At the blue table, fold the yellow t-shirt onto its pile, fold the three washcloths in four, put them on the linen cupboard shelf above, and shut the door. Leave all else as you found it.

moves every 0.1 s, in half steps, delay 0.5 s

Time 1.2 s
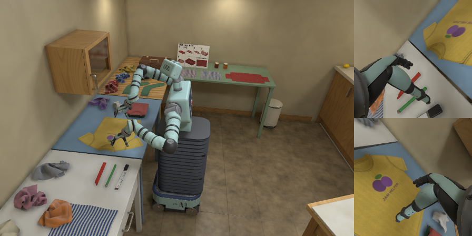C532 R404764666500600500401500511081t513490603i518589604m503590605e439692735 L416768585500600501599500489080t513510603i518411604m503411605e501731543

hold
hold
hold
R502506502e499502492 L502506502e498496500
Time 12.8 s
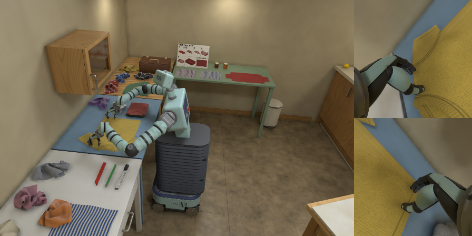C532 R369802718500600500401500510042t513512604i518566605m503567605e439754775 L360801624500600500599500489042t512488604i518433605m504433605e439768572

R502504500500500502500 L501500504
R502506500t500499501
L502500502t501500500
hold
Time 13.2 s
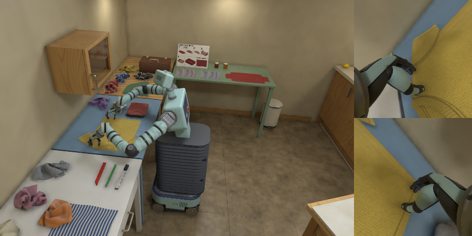C532 R369803718498600500401498510041t513513604i518566605m503567605e439755776 L360802624498600500600502490042t512488604i518433605m504433605e439769573

R502504502t500498501 L500502500t501500501
hold
L502502502
Rt500497500 L502502502500500502500t502500500
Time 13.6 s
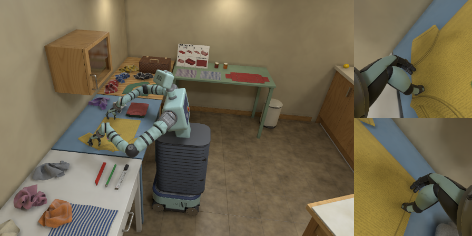C532 R369803718497600500401497510041t512513604i518567605m503567605e440756776 L360802625498600500600502490042t512488604i518433605m504433605e439769573

R502504500
hold
Rt500496500
L502502500
hold
Lt503500500
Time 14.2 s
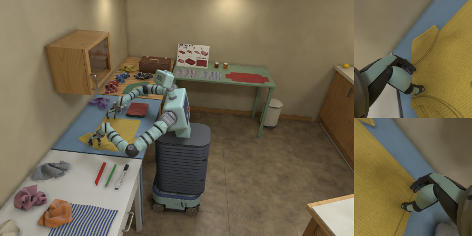C532 R369802718497600500401497510041t513513605i518567605m503567605e439756776 L360803625498600500599502490042t512488604i518433605m504433605e439769573

hold
Rt500503500i500496500m500496500 Lt501496500i500504500m500504500
Rt500504500i500495500m500495500 Lt501495500i500505500m500505500
Rt500504500i500495500m500495500 Li500505500m500505500
Rt500504500i500495500m500495500 Lt501495500i500505500m500505500
R500504502t500505500i500496500m500495500 Li500504500m500505500
Ri500496500m500495500 Lt500496500i500505500m500505500
Rt500505500i500496500m500495500 L500504500t500495500i500505500m500505500
R500506500t500506500i500496500m500495500 Li500505500m500505500
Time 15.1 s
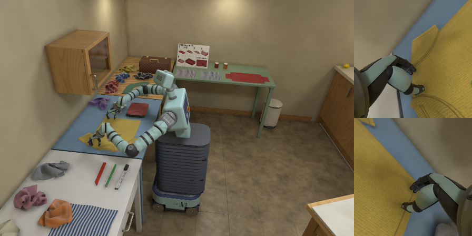C532 R369803718497600500401497510037t512514604i518564605m504564605e439756776 L360803625498600500599502490038t512487604i518436605m504436605e439769573

Ri500496500m500495500 Lt500495500i500505500m500505500
R500504502t501506500i500495500m500495500 Lt501494500i500505500m500505500
Rt501507500i500495500m500495500 Li500505500m500505500
R500506502t500507500i500495500m500495500 Lt501494500i500505500m500505500
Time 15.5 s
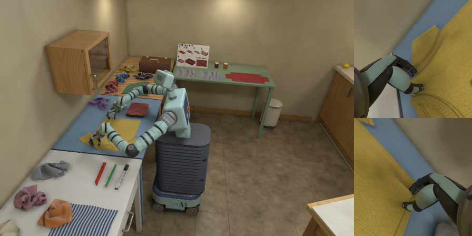C532 R369802718497600500401497510030t512515605i518558605m504558605e440756776 L360802625498600500599502490030t512485604i518441605m504442605e439769573

Rt500507499i500495500m500495500 L500502500t500493500i500505500m500505500
Rt500508499i500495500m500495500 Lt500493500i500506500m500505500
Ri500495500m500495500 L500504502t500493500i500506500m500506500
Rt500506500i500494500m500495500 Lt500492499i500506499m500506499
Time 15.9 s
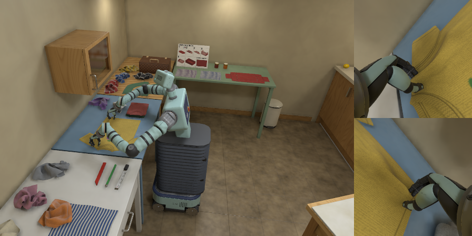C532 R370802718497600500401497510022t512518605i518553605m504552605e439756776 L360802625498600500599502490022t512482605i518447605m504448605e439770573

Rt500506500i500494500m500494500 Lt501492499i500507498m500506499
Rt500506500i500494499m500494500 L500502500t501495500i500504499m500503500
Rt501506499m500498499 Lt502485496i499508497m500504498
Rt502522492i498487494m501493496 Lt504471487i497518491m501509494
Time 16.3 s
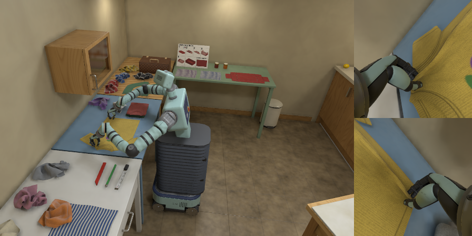C532 R369802718497600500401497510010t512524605i518547605m504546606e439756776 L360802625498600500599502490011t512477605i518453606m504454606e439769573

Rt505535482i497479488m501488492 L500504500t506460477i496525485m501514491
R502504500t506540477i495476485m501486491
Ri495478486
R500506500 Lt506461478
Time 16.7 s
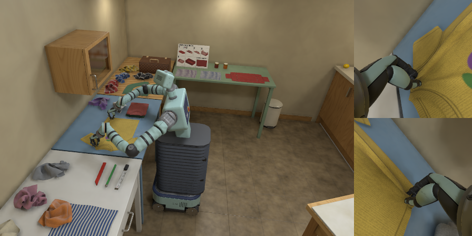C532 R369802718497600500401497510002t512527605i518542606m503540606e439756776 L360802625498600500599502490003t512474605i518458605m503459606e439769573

Ri496476484m502486491 L502502500i496525485
R502504502i496476485 Lm501515491
Lt506460477m501516491
R502506502
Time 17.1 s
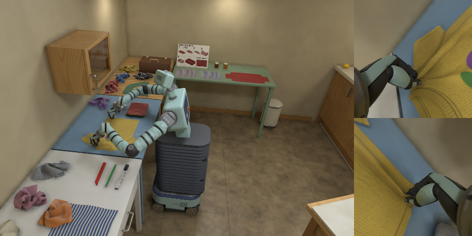C532 R369802718497600500401497510000t512530605i519539605m504540605e439756776 L360802625498600500599502490000t512472605i518460605m503459606e439770573

Li496525484
hold
hold
hold
hold
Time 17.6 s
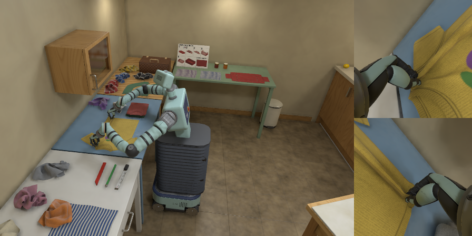C532 R369803718497600500401497510000t512530605i518540605m503539605e439756776 L360802625498600500599502490000t512472605i518460605m503459606e439770573

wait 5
L502500500
hold
hold
R502502502 L502496500
R504496503 L504490499500500498500
R508484501500500498500 L506480499
R512470502501500496500 L510468499500500498500
R518460500501500494500 L516458498501500496500
R524456499 L523454497
R528456500501500496500 L529454496501500496500
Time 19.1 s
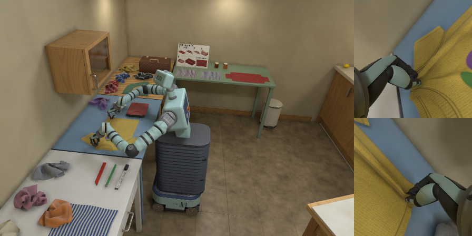C532 R369802718497600500401497510000t512530605i518540605m503539605e440756776 L360802625498600500599502490000t512472605i518460605m503459606e439769573

R531456498501500496500 L533456496499500496500
R535456497501500496500 L535458497499502496500
R536458499501500496500 L535458497
R539460497499500496500 L537458497501500496500
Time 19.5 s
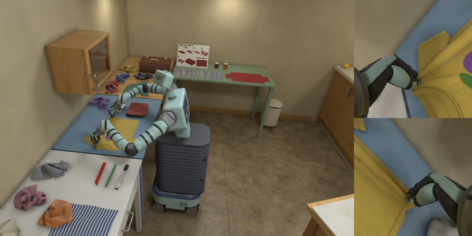C532 R372796718500600500401500510000t512530605i518540605m503539605e439752777 L362795624500600500600500490000t512472605i518460605m503459606e439766571

R539458497499500496500 L539458497
R537458497501500496500 L537458495499500496500
R534458499501502496500 L535458497499500494500
R535460497499500494500 L535458497501500494500
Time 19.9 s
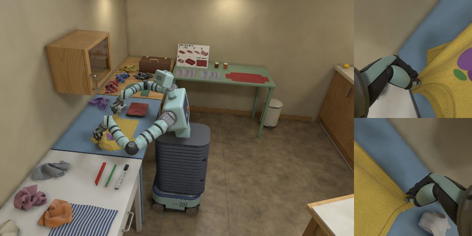C532 R379787717502600501401502510000t512530605i518540605m503539605e440746779 L369786623503600500599497489000t512472605i518460605m503459606e440760567

R537460497499500494500 L535458497501500494500
R536458499499500494500 L535456497499500494500
R534458499499500494500 L535456497499500494500
R535458497501500494500 L534458499499500494500
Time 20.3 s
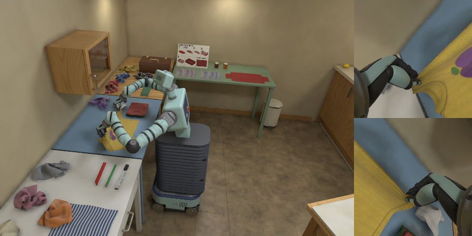C532 R387778717505600500401505510000t512530605i518540605m503539605e441740782 L377778622505600499599495490000t512472605i518460605m503459606e443753563

R535460497501500494500 L534460499499500494500
R529466498499500494500 L531466498
R524472499 L524472499501500496500
R516480500 L516478498501500496500
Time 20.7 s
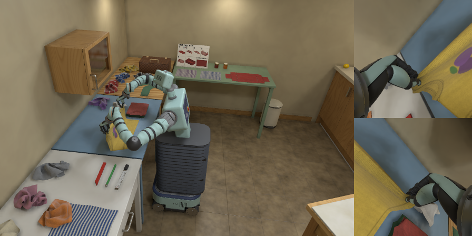C532 R394770716509600499401509510000t512531604i518540605m503539605e443732783 L385769621509600499599491490000t512472605i518460605m503459606e445745561

R510488501500500498500 L510486499
R506492501
hold
hold
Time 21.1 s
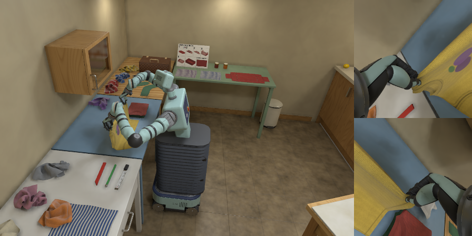C532 R401762715513599499401513510000t512531604i518540605m503539605e444725783 L392761621512599499599488490000t512472605i518460605m503459606e448737559

hold
hold
hold
L504496501
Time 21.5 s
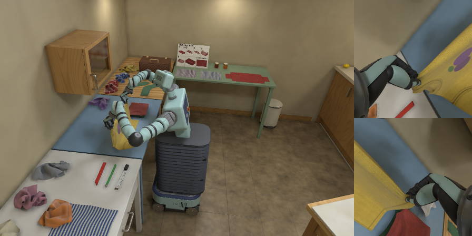C532 R403760715514599499401514510000t512531604i518540605m503539605e445722783 L393759621514599499599486490000t512472605i518460605m503459606e448735558

hold
hold
L502498500
hold
hold
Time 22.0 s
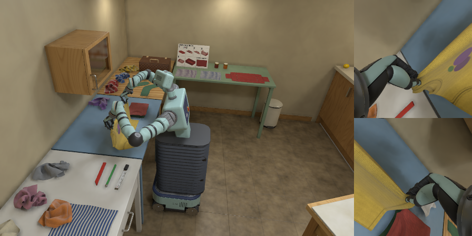C532 R403760715514599499401514510000t512531604i518540605m503539605e445722783 L393759621514599499599486490000t512472605i518460605m503459606e448735558

R498498502 L500498502
R494500503 L494500503
R488502502 L488502502
R481506504 L483506504e480520513
R477508503 L477508503e478524515
R473510505 L471510504e478524515
R469512506498502500500 L469512506e475524519
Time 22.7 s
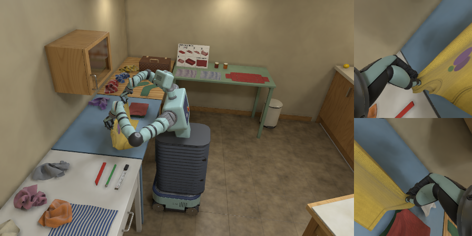C532 R402760715514599499401514510000t512531604i518540605m503539605e445723783 L393759621514599499599486490000t512472605i518460605m503459606e448735558

R465514507 L467514506498500500500
R465514505500500500500 L465516505
R465514505 L463516505500500500500
R463516505500500500500 L463516505
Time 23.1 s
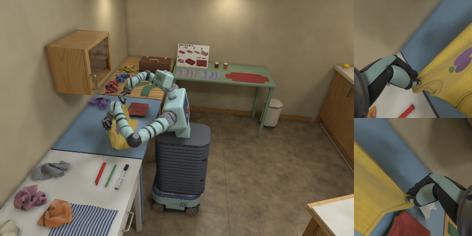C532 R398762715514599499401514510000t512531604i518540605m503539605e443725782 L389761621514599499598486490000t512472605i518460605m503459606e445738560

R465518505 L465518505500500500500
R467518506500500500500 L467518504
R469520504498500498500 L469520504498500498500
R469524504 L469522504
